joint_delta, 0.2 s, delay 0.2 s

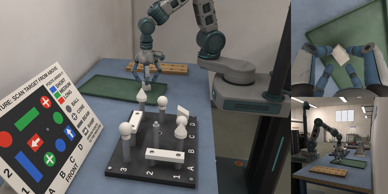R joints 27 -50 11 121 0 47 8, 504 50 60, 0 0 -100, 97 26 0, 52, tips 0 -36 158, 36 0 157, 0 36 157, -35 0 157. Torso joints 577. Base. Camera 296 1174 571, 16 -87 -47, -98 -18 0

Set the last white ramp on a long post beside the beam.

R497502539513500450498500t500499499i501500500m500501500r500500500 B500500500
